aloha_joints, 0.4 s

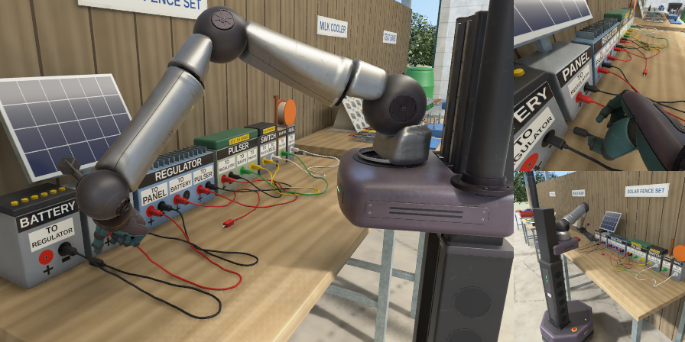R joints -10 69 34 79 96 -83 14, 612 132 63, 56 -15 -81, -26 -96 0, 14, tips 15 26 124, 15 68 125, 6 43 73, -10 41 64, -22 39 58. Torso joints 742. Base. Camera 174 799 425, 18 -94 -27, -98 -19 0
[-0.175, 1.197, 0.592, 1.375, 1.682, -1.450, 0.244, 0.15, 0.015, 0.026, 0.124, 0.015, 0.068, 0.125, 0.006, 0.043, 0.073, -0.010, 0.041, 0.064, -0.022, 0.039, 0.058, 0.742, 0.000, 0.000, 0.000]

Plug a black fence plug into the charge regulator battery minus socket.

[-0.164, 1.195, 0.590, 1.388, 1.678, -1.439, 0.246, 0.15, 0.014, 0.026, 0.124, 0.015, 0.068, 0.125, 0.006, 0.044, 0.074, -0.010, 0.040, 0.066, -0.021, 0.039, 0.060, 0.742, 0.000, 0.000, 0.000]
